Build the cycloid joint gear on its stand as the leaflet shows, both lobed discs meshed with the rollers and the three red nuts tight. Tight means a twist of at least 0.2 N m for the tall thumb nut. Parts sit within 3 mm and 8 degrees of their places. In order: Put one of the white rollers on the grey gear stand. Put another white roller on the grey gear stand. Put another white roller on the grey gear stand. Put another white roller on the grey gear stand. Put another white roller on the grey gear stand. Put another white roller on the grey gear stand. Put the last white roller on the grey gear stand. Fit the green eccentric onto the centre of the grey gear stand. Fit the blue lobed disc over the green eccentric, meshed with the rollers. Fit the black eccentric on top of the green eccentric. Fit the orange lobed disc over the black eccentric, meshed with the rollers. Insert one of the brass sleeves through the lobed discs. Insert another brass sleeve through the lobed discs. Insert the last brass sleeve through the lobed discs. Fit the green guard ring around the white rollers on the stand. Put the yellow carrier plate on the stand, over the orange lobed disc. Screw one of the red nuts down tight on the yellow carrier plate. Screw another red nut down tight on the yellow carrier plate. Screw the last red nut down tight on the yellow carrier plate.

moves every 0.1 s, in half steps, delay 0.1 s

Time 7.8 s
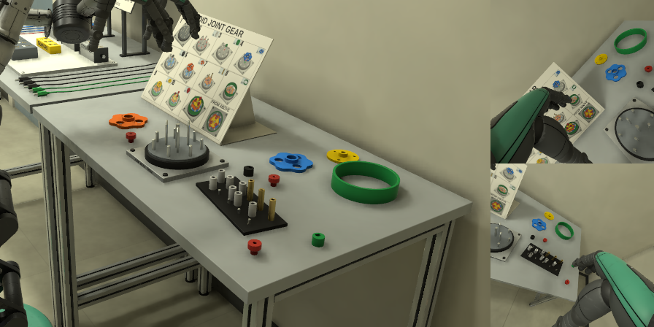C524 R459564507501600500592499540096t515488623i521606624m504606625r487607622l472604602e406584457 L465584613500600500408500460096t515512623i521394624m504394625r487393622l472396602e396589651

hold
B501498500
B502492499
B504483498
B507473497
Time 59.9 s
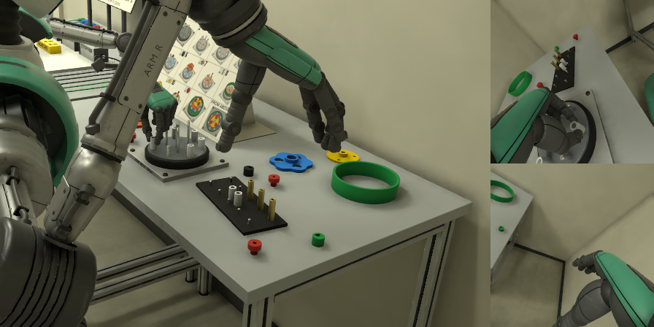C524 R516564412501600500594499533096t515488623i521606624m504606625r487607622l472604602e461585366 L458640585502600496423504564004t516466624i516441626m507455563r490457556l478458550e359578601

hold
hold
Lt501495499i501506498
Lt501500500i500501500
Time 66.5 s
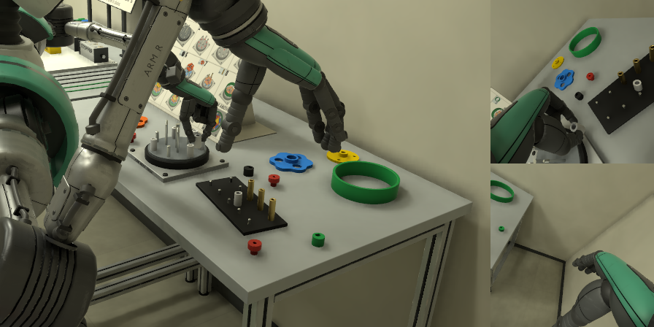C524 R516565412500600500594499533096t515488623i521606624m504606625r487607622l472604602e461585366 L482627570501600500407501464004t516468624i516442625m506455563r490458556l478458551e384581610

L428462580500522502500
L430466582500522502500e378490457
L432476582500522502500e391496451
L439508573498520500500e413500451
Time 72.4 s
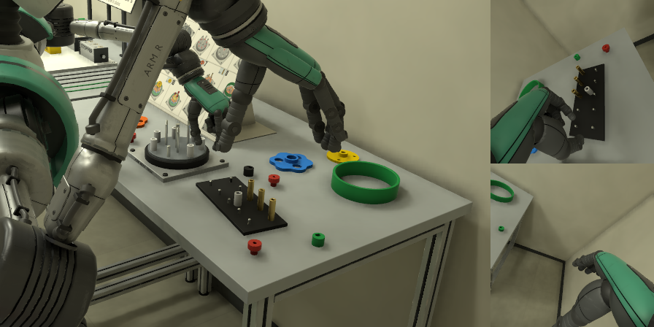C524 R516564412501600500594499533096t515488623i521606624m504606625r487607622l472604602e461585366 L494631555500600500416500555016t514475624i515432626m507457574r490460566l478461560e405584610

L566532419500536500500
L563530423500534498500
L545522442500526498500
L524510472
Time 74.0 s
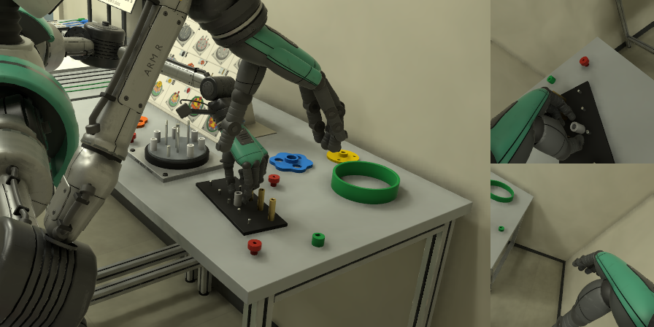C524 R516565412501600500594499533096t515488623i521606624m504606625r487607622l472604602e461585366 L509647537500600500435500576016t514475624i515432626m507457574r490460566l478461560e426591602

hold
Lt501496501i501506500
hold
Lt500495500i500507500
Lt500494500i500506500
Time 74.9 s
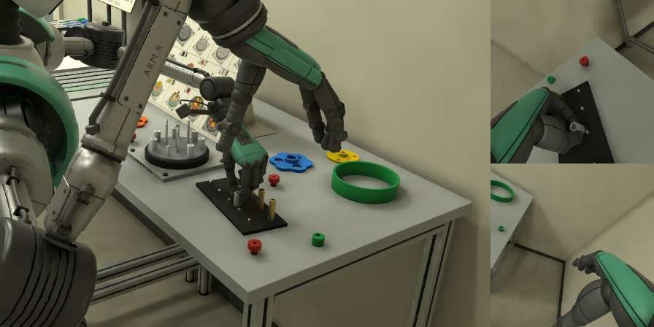C524 R516564412501600500594499533096t515488623i521606624m504606625r487607622l472604602e461585366 L509647537500600500435500576004t515468625i516441627m507457574r490460566l478461560e426591602

Lt501488496i502513495m500500497r500500497l501500497
Li502511496m500500497l501499497
Lt502487496i502511496m500500497r500500497l501499497
Lm500500497r500500497
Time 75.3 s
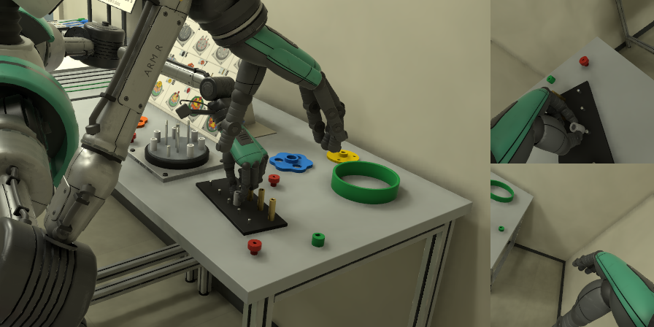C524 R516564412501600500594499533096t515488623i521606624m504606625r487607622l472604602e461585366 L509647537500600500435500576003t515468624i516442626m507457571r490460563l479460556e426591602

Lm500500497l500500498
Li502512496m500500497r500500497l500500498
L500490500
L498470500m500500497r500499497l500499498
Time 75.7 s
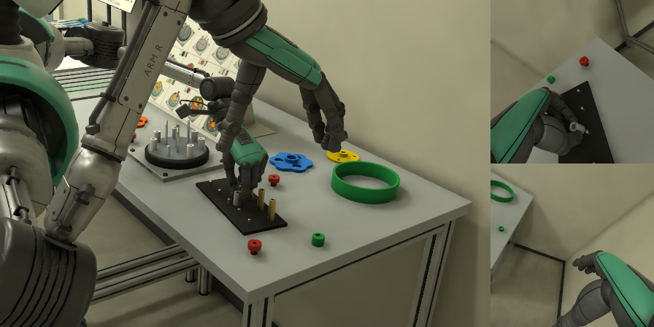C524 R516565412501600500594499533096t515488623i521606624m504606625r487607622l472604602e461585366 L509647537500600500435500576003t515467624i516442626m507456567r490460559l479460554e426591602

L486454514500502500500
L462450539500506500500m500500497r500499498l500499498
L441458560500510500500
L427468573500512500500
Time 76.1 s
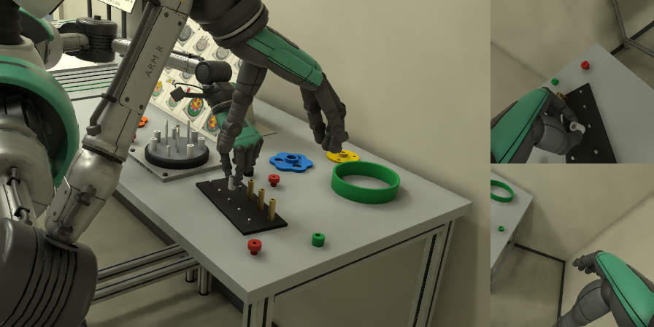C524 R516565411500600500594499533096t515488623i521606624m504606625r487607622l472604602e461585366 L502638543500600500438500578003t515467624i517442626m507456564r490459557l478459551e417588606

L423474575500514500500t502489497m500499499r499499499
L423476577500514502500
L423478575500514502500
L421480577500512502500
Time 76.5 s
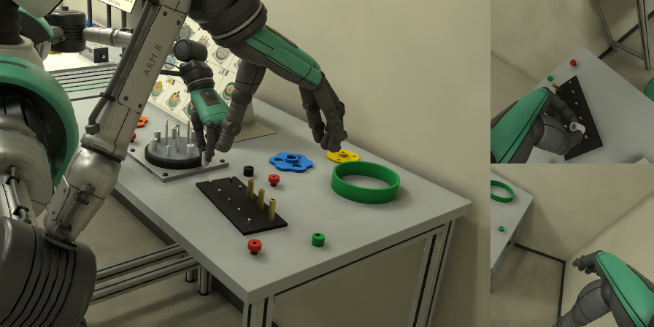C524 R516565412501600500594499533096t515488623i521606624m504606625r487607622l472604602e461585366 L487633558501600500445500584004t515467624i517442626m507455563r490458556l478459551e398585610

L421480577500512502500
L423482575500512502500
L432488566500512502500
L448498553498510502500
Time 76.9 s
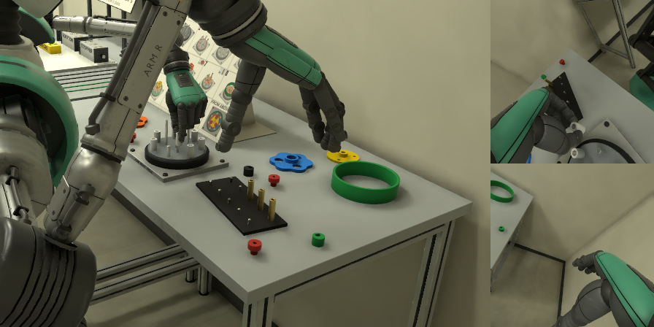C524 R516564412501600500594499533096t515488623i521606624m504606625r487607622l472604602e461585366 L471629573501600500452500588004t515467624i517442626m507455563r490458556l478459551e381581609

L467508536
L483518519500504502500
L493516505
Lt503488497r500499499
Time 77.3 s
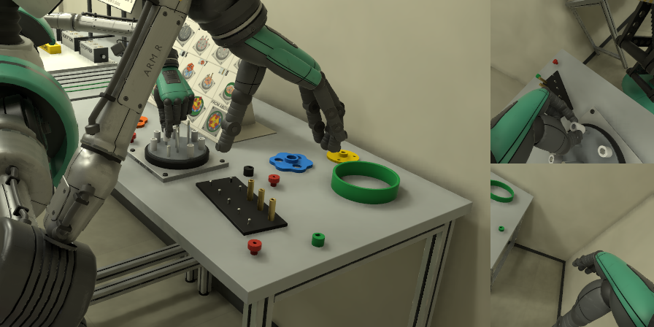C524 R516565412501600500594499533096t515488623i521606624m504606625r487607622l472604602e461585366 L467632577500600500455500589004t515467624i517442626m507455563r490458556l478459551e376580608

L500502500
hold
hold
L504504499
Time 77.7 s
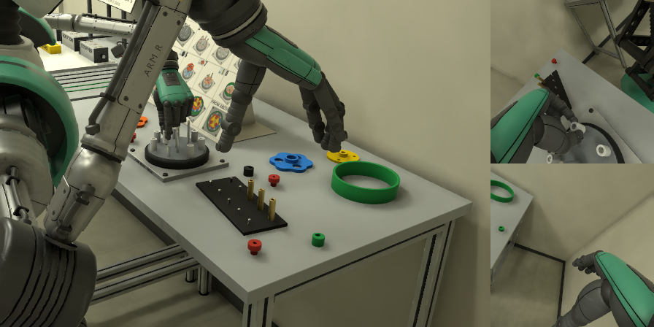C524 R516564412501600500594499533096t515488623i521606624m504606625r487607622l472604602e461585366 L467632578500600500455500589004t516467625i517442626m507455563r490457556l478459551e376580608

L508508497500500502500
L510510496
L508510499
L504510499
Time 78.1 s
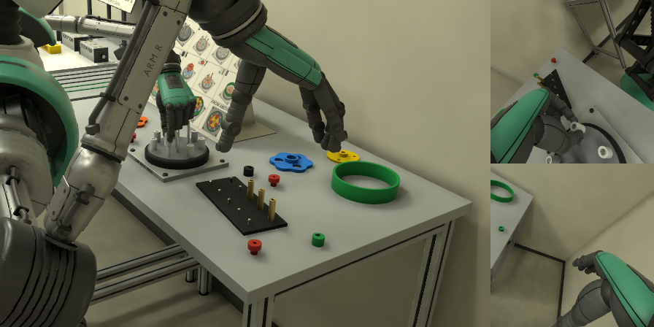C524 R516565412501600500594499533096t515488623i521606624m504606625r487607622l472604602e461585366 L468634577499600500455499589004t516467625i517442626m507455563r490457556l478459551e379581609

L498510500
L498506500
hold
L500500500
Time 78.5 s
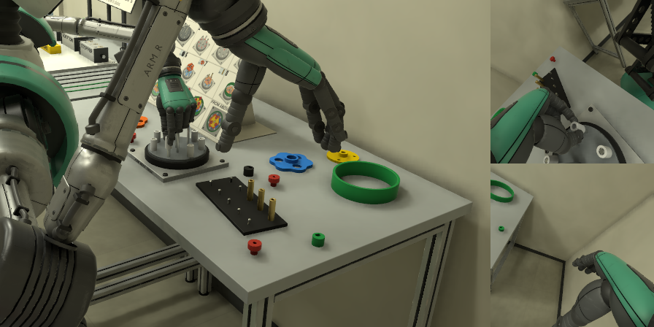C524 R516564412501600500594499533096t515488623i521606624m504606625r487607622l472604602e461585366 L468635577499600500455499589004t516467625i517442626m507455563r490457556l478459551e379581609

hold
hold
L500508500
L500516500
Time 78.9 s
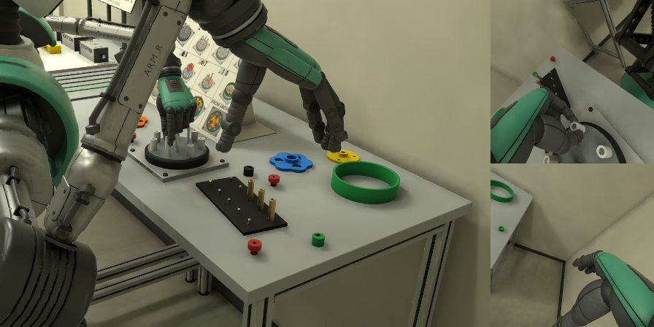C524 R516564412501600500594499533096t515488623i521606624m504606625r487607622l472604602e461585366 L468636577499600500455499589004t516467625i517442626m507455563r490457556l478459551e379581609

L498520500
L498518500
L500516500
L500512500
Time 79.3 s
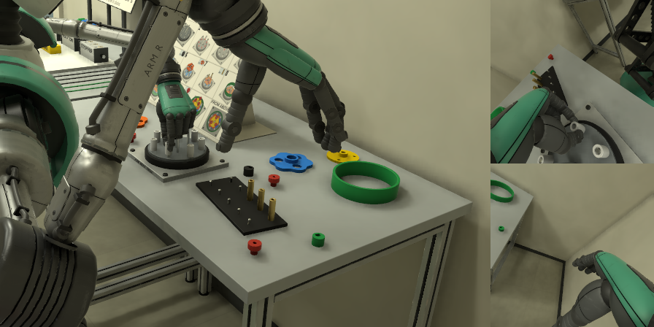C524 R516565412501600500594499533096t515488623i521606624m504606625r487607622l472604602e461585366 L468640577499600500455499589004t516467625i517442626m507455563r490457556l478459551e379582609

L500506500
hold
hold
Lt500491497i501510497
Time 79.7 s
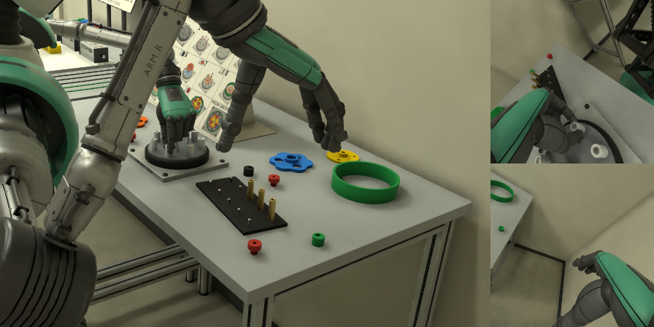C524 R516564412501600500594499533096t515488623i521606624m504606625r487607622l472604602e461585366 L468641577499600500455499589004t516467625i517442626m507455563r490457556l478459551e379582609

Lt500497499i500503499
Lt500501500i500499500
Lt500501500i500499500
Lt500502500i500498500
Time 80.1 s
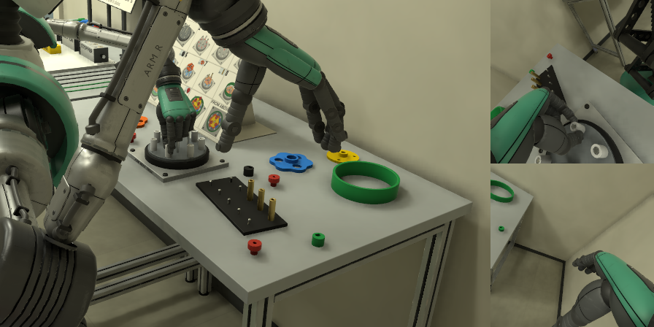C524 R516564412501600500594499533096t515488623i521606624m504606625r487607622l472604602e461585366 L468641577499600500455499589006t516469625i516440626m507455563r490457556l478459551e379582609

Lt501502500i500498500
Lt500505500i499494500m500500502r500501501l500501501
Lt499505500i499493500m500501505r500501502l501502503
Lm500501504r500502506l501502505
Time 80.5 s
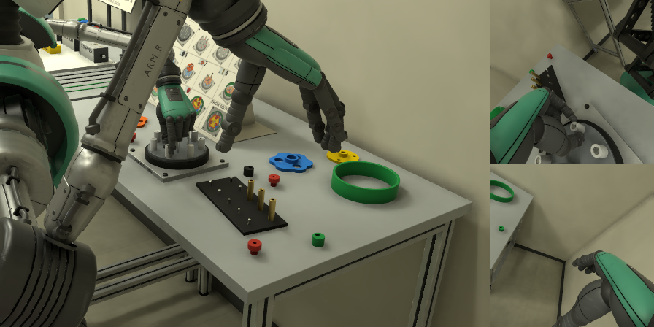C524 R516564412501600500594499533096t515488623i521606624m504606625r487607622l472604602e461585366 L468641577499600500455499589013t516473625i516435626m507456565r490458557l478460552e379582609

Lt499501500m499501507r500501504l500501503
Lr500502504l500500502
Lm500500505r500502503l500500502
L502496498500498500500r500501503
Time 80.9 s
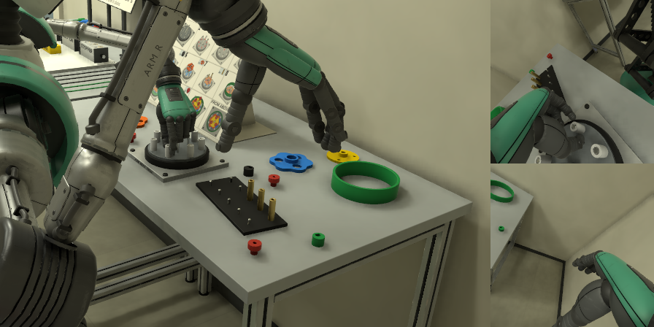C524 R516564412501600500594499533096t515488623i521606624m504606625r487607622l472604602e461585366 L468641577499600500455499589015t515474625i515432626m506457572r490461563l478461556e379582609

L511472490500494500500m500500502r500500502
L525450478500488500500l501500502
L551456453500478500500r500499502
L574478431500470500500e564510508
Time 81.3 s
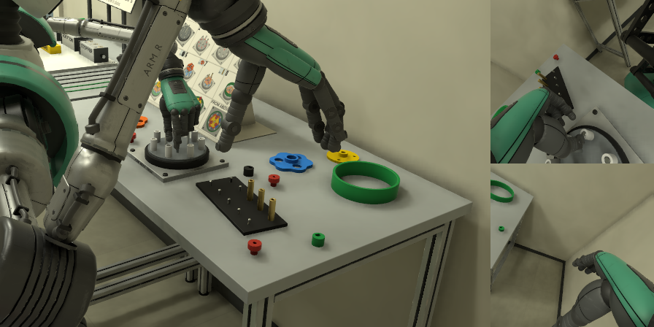C524 R516564412501600500594499533096t515488623i521606624m504606625r487607622l472604602e461585366 L473634573499600500447499585015t515474625i515432626m506457574r490460565l479461558e382582609

L589494421500464500500l500500501e582510507
L590500419500462498500
L588504419500462498500
L588502419500462498500
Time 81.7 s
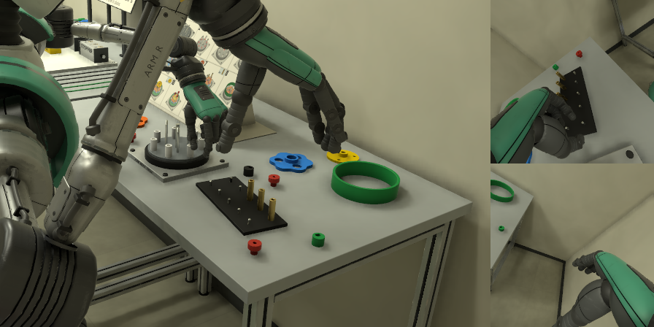C524 R516565412501600500594499533096t515488623i521606624m504606625r487607622l472604602e461585366 L491633557498600500428499569015t515474625i515432626m506457574r490460566l478461559e400585610

L588502419500460498500
L588502419502460498500
L590502419502462498500e611504460
L590504419502462498500e609500450
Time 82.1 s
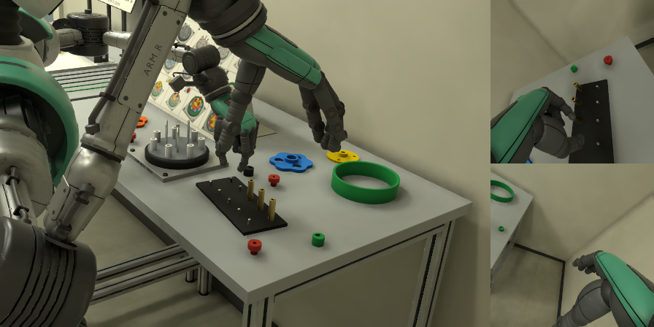C524 R516564412501600500594499533096t515488623i521606624m504606625r487607622l472604602e461585366 L509634541498600500412499548015t515474625i515432626m506457574r490460566l478461559e423586604

L588502419500462498500e608500440
L588502419500460498500e602502431
L588504419502460498500
L590502419501462496500
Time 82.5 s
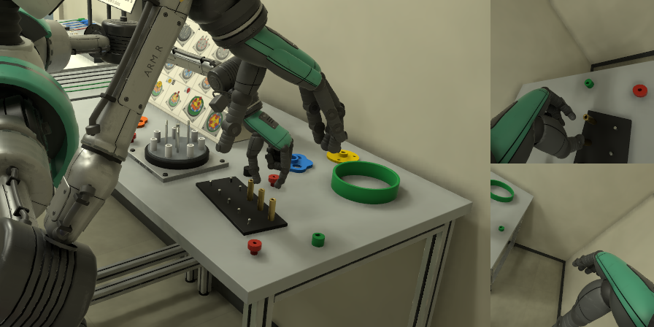C524 R516564412501600500594499533096t515488623i521606624m504606625r487607622l472604602e461584366 L528634525499600499403499522015t515474625i515432626m506457574r490460566l478461559e444587591

L588508419502462498500
L585514424502462498500
L572534434502468498500e558508397
L555550451502476498500e539514417
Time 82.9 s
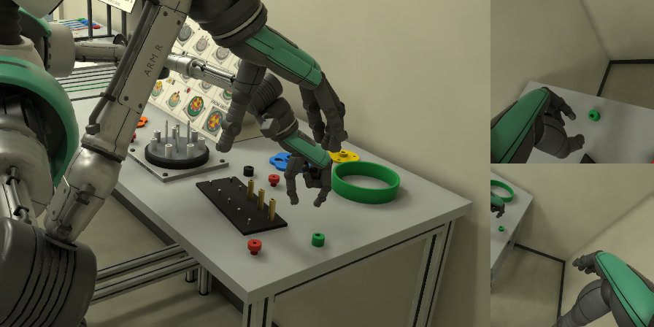C524 R516565411501600500594499533096t515488623i521606624m504606625r487607622l472604602e461584366 L545637509499600500400499498015t515474625i515432626m506457574r490460566l478461559e460588569

L530540473500486498500
hold
hold
hold
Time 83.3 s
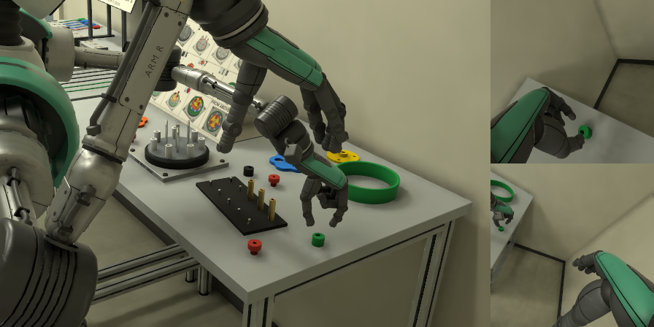C524 R516564412501600500594499533096t515488623i521606624m504606625r487607622l472604602e461585366 L549642506500600500400500492015t515474625i515432626m506457574r490460566l478461559e462590563

hold
hold
L500524502t500504500i500496500
L498544502
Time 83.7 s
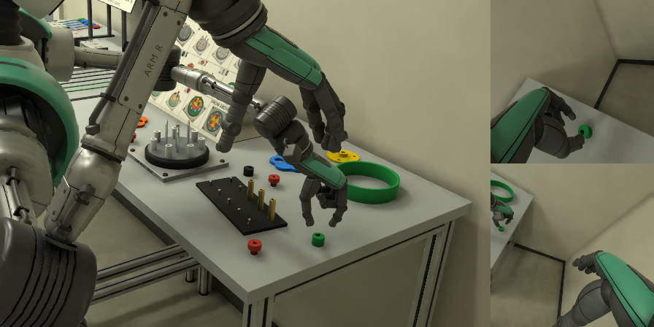C524 R516565411501600500594499533096t515488623i521606624m504606625r487607622l472604602e461585366 L549644506500600500400500492016t515475625i515431626m506457574r490460566l478461559e462590563

L498548502
L498534500i500499499
L500520500
hold
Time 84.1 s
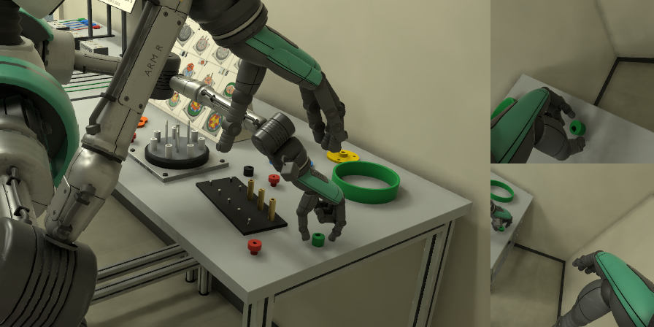C524 R516565412501600500594499533096t515488623i521606624m504606625r487607622l472604602e461585366 L548651506500600500400500492021t515478625i516428625m506457574r490460566l478461559e462594563

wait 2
Lt500496500i499501500
Lt500494500i499504500
hold
Lt500494500i500504500
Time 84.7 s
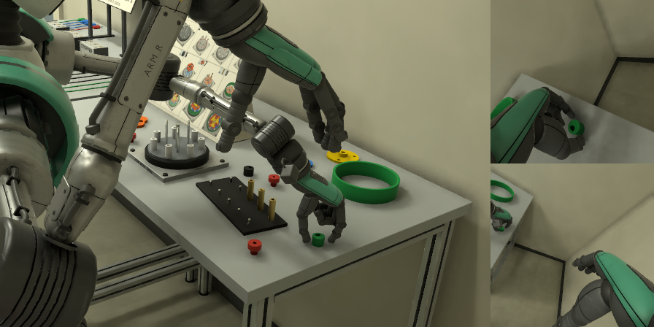C524 R516565412501600500594499533096t515488623i521606624m504606625r487607622l472604602e461585366 L549652506500600500400500492016t515474625i515430625m506457574r490460566l478461559e462594563

Lt500495500i500504500
Lt500495500i500504500
Lt500495500i500505500
Lt500496498i501504499
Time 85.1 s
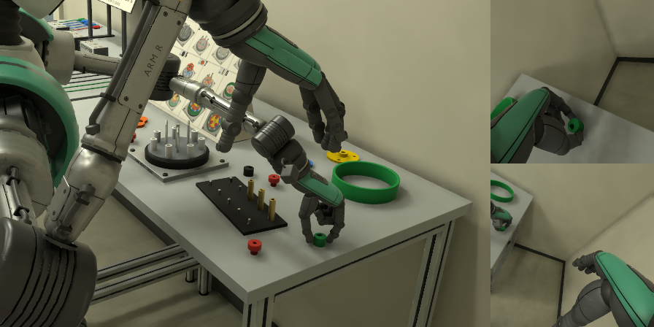C524 R516565412501600500594499533096t515488623i521606624m504606625r487607622l472604602e461585366 L549652506500600500400500492009t515469625i515433626m506457574r490460566l478461559e462594563

Lt501491497i502509498m500499498r500500498l500500498
Lt501486495i502513496m500500497r500500497l501500497
Lm500500497
Lt501486496i501514496m500500497r500500497l501499497
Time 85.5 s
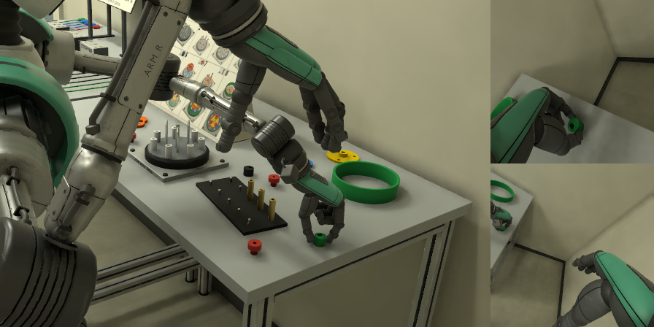C524 R516565412501600500594499533096t515488623i521606624m504606625r487607622l472604602e461585366 L549652506500600500400500492007t515468624i515434625m506457572r490460564l479461557e462594563

Li502514496m500500497r500500497
Lm500500497l500500498
Lm500500497r500500497l500500498
hold
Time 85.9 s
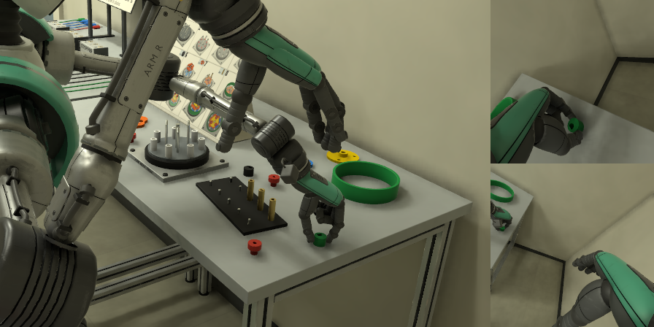C524 R516565412501600500594499533096t515488623i521606624m504606625r487607622l472604602e461585366 L549652506500600500400500492007t515468624i515434625m506457568r490460561l479460554e462594563

Lm500500497r500499497l500499498
Lm499502501r500501502l501500502
Lm499500503r499500503
hold
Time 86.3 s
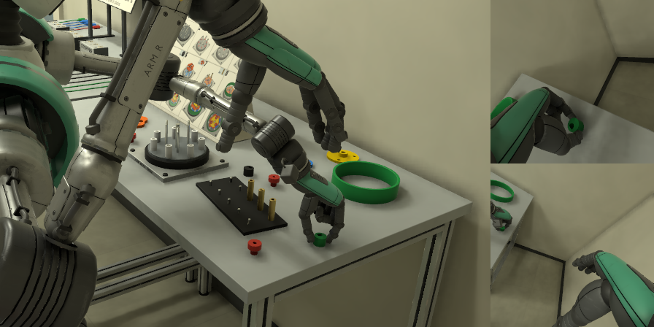C524 R516565412501600500594499533096t515488623i521606624m504606625r487607622l472604602e461585366 L549652506500600500400500492007t515468624i515434625m506458566r490460560l479460554e462594563

Lm500500503r499500503l501500503
Lm500500503r499500503
Lm500500503r499500503l501500503
Lm499500504r499500503l501500503
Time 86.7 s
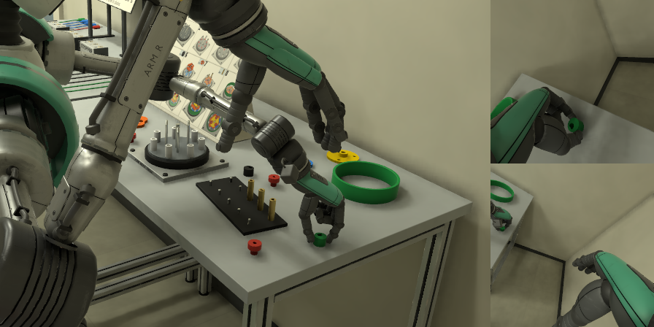C524 R516565412501600500594499533096t515488623i521606624m504606625r487607622l472604602e461585366 L549652506500600500400500492007t515468624i516434625m506458570r489460564l479460557e462594563

Lm499499504r499500503
Lr499500503l501500503
Lm500499504r500500503l501500503
Lr500500503
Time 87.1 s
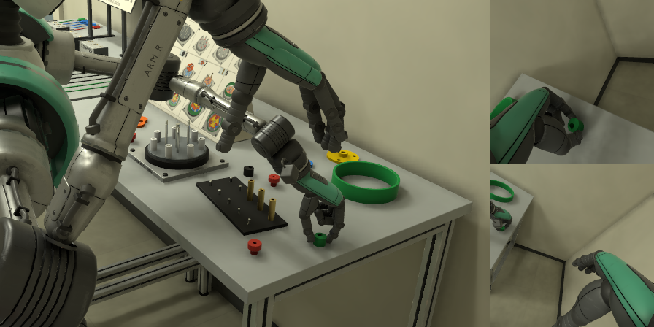C524 R516565412501600500594499533096t515488623i521606624m504606625r487607622l472604602e461585366 L549652506500600500400500492007t515468624i516434625m505457574r488460568l479461561e462594563

Lm500499504r500499503l502499503
Lm500499504r500499503
L500496500m500496510r500497509l500498508
L498478500m500495510r500497509l500498508
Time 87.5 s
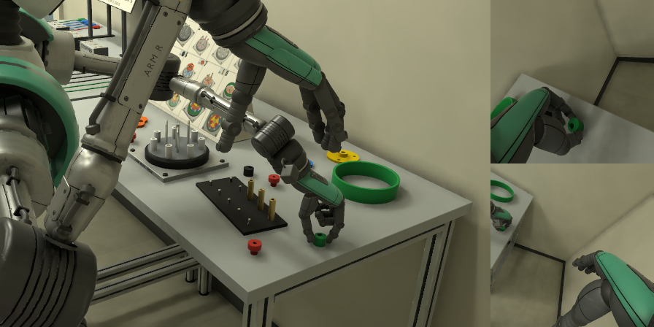C524 R516565412501600500594499533096t515488623i521606624m504606625r487607622l472604602e461585366 L549652506500600500400500492007t515468624i516434625m505456579r489458572l480460564e462594563

L495458505t502486496m500494510r500496509l500497508
L481442521502498500500m500493510r500495509l500496508e491468532
L462438543502496500500m500492509r500494509l499495508e481464556
L443448564500494500500m500491509r500493509l499495508
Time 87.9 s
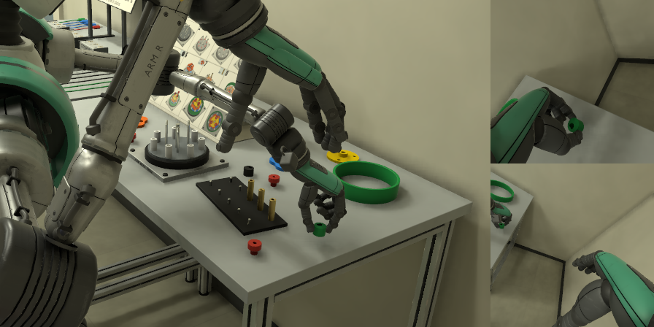C524 R516565411501600500594499533096t515488623i521606624m504606625r487607622l472604602e461585366 L546643509500600500400500491011t515467624i516434625m505449593r489453585l479456576e460589569

L431466578498492502500
L428474582500492502500
L426480583500492502500e436488581
L426482583500494502500e430486578
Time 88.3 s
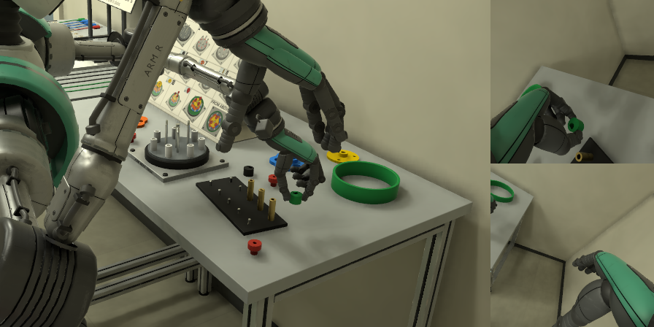C524 R516564412501600500594499533096t515488623i521606624m504606625r487607622l472604602e461585366 L533636524501600500401501486014t515467624i516434625m505442600r489447592l477452583e449587586

L424482583500492502500e423488573
L424482583500492502500e419490566
L426482583500492502500e411488563
L427484585500494502500
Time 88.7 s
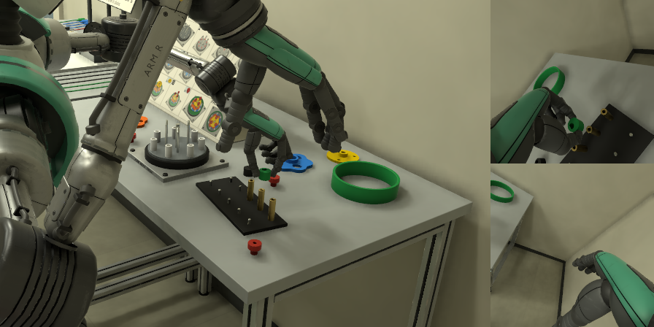C524 R516564412501600500594499533096t515488623i521606624m504606625r487607622l472604602e461585366 L517632540501600500402501480015t515467624i516434625m505442600r489447592l477452583e432584600

L426482583500494502500
L424482583500492502500
L424482583500492502500
L426484583500492502500
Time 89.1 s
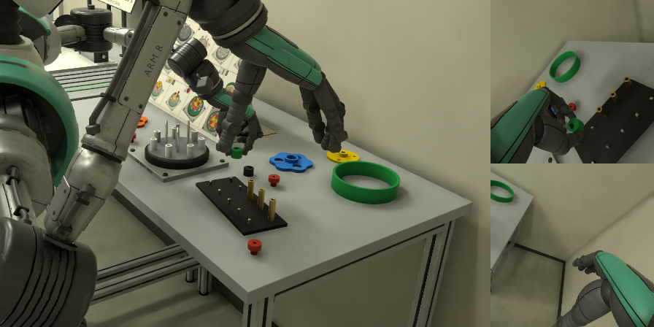C524 R516565412500600500594499533096t515488623i521606624m504606625r487607622l472604602e461585366 L502628557501600500403501475015t515467624i516434625m505442600r489447592l477452583e411583608

L426484583500492502500
L427482585500492502500
L426482583500492502500
L426484581500494502500
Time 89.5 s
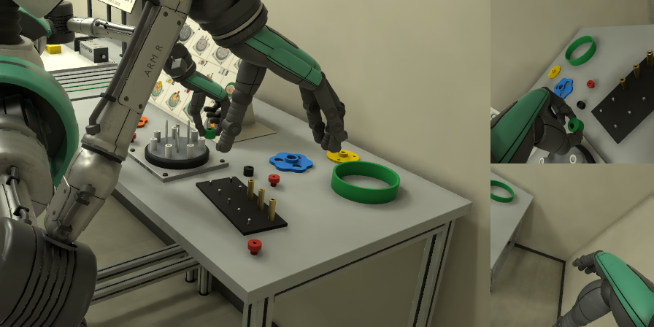C524 R516565412500600500594499533096t515488623i521606624m504606625r487607622l472604602e461585366 L487625574501600500405501470015t515467624i516434625m505442600r489447592l477452583e387580610

L430488578500494500500
L443496564500494500500
L459506545
L478514526500498502500
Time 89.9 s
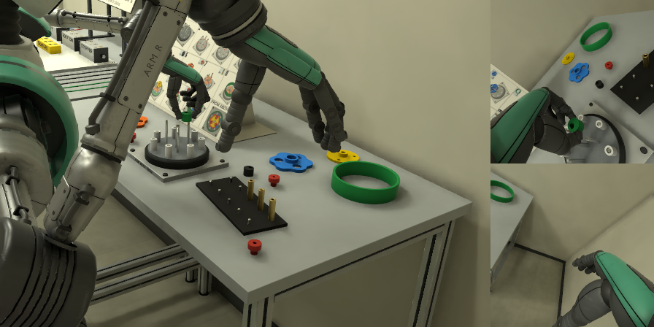C524 R516564412501600500594499533096t515488623i521606624m504606625r487607622l472604602e461585366 L474623588501600500406501466015t515467624i516434625m505442600r489447592l477452583e368578606

L490518512
L499514504
hold
hold
